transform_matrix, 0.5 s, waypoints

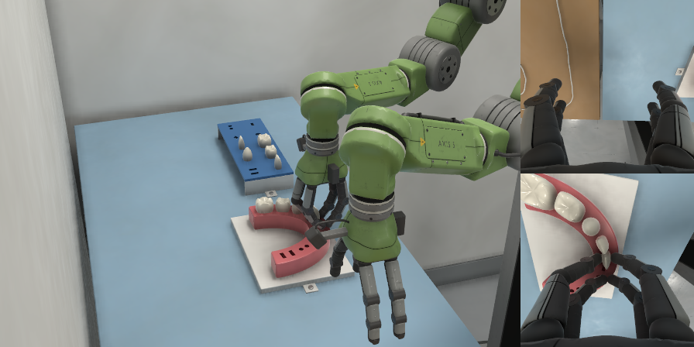R 415 34 884, 0 0 -100, -95 -30 0, 11, tips 18 -14 147, 18 13 148, -18 7 146, -18 -7 146. L 426 398 988, 0 0 -100, 14 -99 0, 126, tips 18 74 147, 18 -74 147, -18 -74 147, -18 74 147. Base. Camera 666 1193 1677, -10 -86 -51, -99 13 -2
right matrix: 0.299 -0.954 -0.001 0.415 -0.954 -0.299 0.003 0.034 -0.003 0.000 -1.000 0.884; gripper: 0.011; thumb: 0.018 -0.014 0.147; index: 0.018 0.013 0.148; middle: -0.018 0.007 0.146; ring: -0.018 -0.007 0.146
left matrix: 0.990 0.139 -0.003 0.426 0.139 -0.990 0.001 0.398 -0.003 -0.002 -1.000 0.988; gripper: 0.126; thumb: 0.018 0.074 0.147; index: 0.018 -0.074 0.147; middle: -0.018 -0.074 0.147; ring: -0.018 0.074 0.147
base: 0.000 0.000 0.000

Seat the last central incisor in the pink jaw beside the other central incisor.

right matrix: 0.299 -0.954 -0.001 0.415 -0.954 -0.299 0.003 0.034 -0.004 0.000 -1.000 0.904; gripper: 0.024; thumb: 0.018 -0.021 0.146; index: 0.018 0.020 0.147; middle: -0.018 0.019 0.146; ring: -0.018 -0.018 0.146
left matrix: 0.990 0.139 -0.003 0.426 0.139 -0.990 0.001 0.397 -0.003 -0.002 -1.000 0.988
